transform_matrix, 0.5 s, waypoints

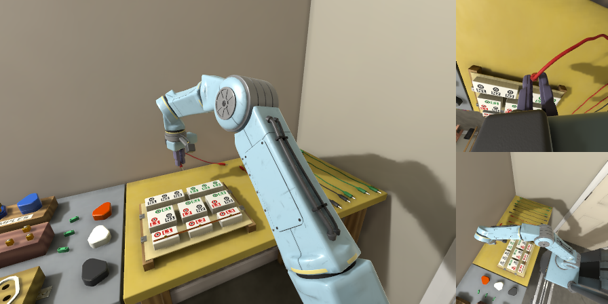R 672 109 102, 4 2 -100, 48 -88 0, 10. Camera 0 198 426, 84 -35 -41, -39 -92 -4
matrix: 0.877 0.478 0.043 0.672 0.477 -0.878 0.025 0.109 0.050 -0.001 -0.999 0.102; gripper: 0.010

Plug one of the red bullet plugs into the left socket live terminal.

matrix: 0.744 0.589 0.316 0.670 0.541 -0.808 0.233 0.230 0.393 -0.002 -0.920 0.102; gripper: 0.000
